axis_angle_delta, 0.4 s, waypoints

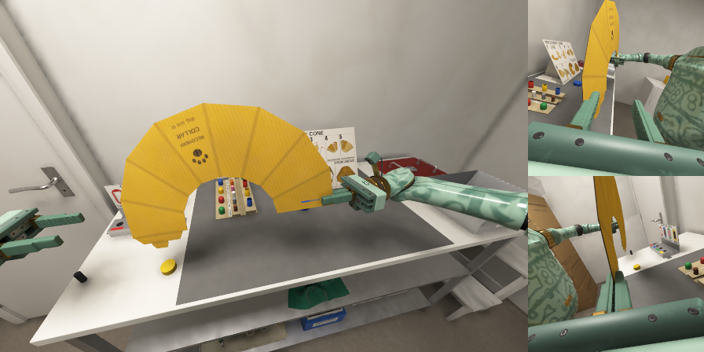R 442 -234 260, 0 100 -7, 99 -1 -16, 1. L 443 319 275, 1 -100 0, -100 -1 6, 50. Base. Camera 142 -17 549, 82 -16 -55, -20 -98 0

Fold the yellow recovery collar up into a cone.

right position: 0.3 0.3 0.8; rotation: -0.08 -0.99 0.14 5.1; gripper: 0.0
left position: 0.0 0.0 0.0
base: 0.0 0.0 0.0
